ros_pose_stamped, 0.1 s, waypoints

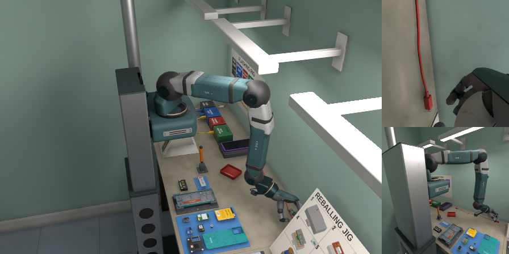R 455 -365 37, 6 -72 -70, 100 3 5, 20, tips 17 22 106, 17 71 108, 7 44 75. Base. Camera -139 -1260 1095, 18 83 -52, 97 -23 -3
pose: {position: {x: 0.4555, y: -0.3647, z: 0.0371}, orientation: {x: 0.648, y: 0.654, z: -0.254, w: 0.296}}
gripper: {position: 0.0202}
thumb: {thumb_x: 0.0171, thumb_y: 0.0224, thumb_z: 0.1061}
index: {index_x: 0.0167, index_y: 0.0713, index_z: 0.1077}
middle: {middle_x: 0.0066, middle_y: 0.0438, middle_z: 0.0746}
base: {forward: 0.0000, left: 0.0000, turn_left: 0.000}

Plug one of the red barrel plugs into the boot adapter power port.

pose: {position: {x: 0.4579, y: -0.3653, z: 0.0337}, orientation: {x: 0.648, y: 0.654, z: -0.255, w: 0.296}}
gripper: {position: 0.0224}
thumb: {thumb_x: 0.0166, thumb_y: 0.0188, thumb_z: 0.1067}
index: {index_x: 0.0161, index_y: 0.0748, index_z: 0.1076}
middle: {middle_x: 0.0066, middle_y: 0.0439, middle_z: 0.0747}
base: {forward: 0.0002, left: 0.0000, turn_left: -0.001}
